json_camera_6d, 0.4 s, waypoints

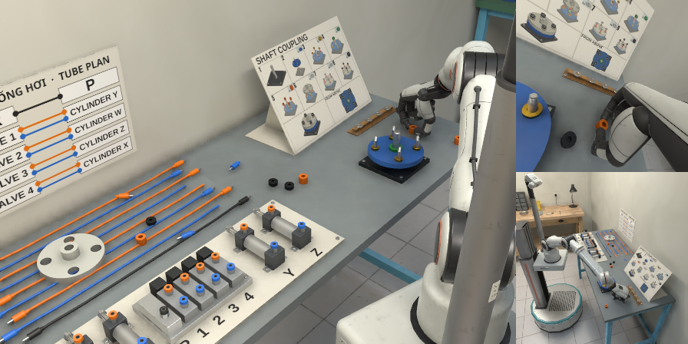R 468 -122 1714, 4 83 56, -44 -49 76, 6, tips 24 45 154, 25 85 157, 9 61 96, -14 57 86, -30 57 78. Base. Camera 880, -4 -83 -56
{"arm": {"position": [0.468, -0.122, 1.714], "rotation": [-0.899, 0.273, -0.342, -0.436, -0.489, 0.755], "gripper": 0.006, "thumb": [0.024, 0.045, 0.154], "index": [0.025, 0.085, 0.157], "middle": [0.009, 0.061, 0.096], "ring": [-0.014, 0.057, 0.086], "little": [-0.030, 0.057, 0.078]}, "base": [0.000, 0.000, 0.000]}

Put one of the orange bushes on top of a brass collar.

{"arm": {"position": [0.467, -0.131, 1.708], "rotation": [-0.899, 0.273, -0.342, -0.436, -0.489, 0.755], "gripper": 0.001, "thumb": [0.025, 0.052, 0.152], "index": [0.026, 0.078, 0.154], "middle": [0.009, 0.061, 0.091], "ring": [-0.015, 0.058, 0.081], "little": [-0.030, 0.059, 0.074]}, "base": [0.000, 0.000, 0.000]}
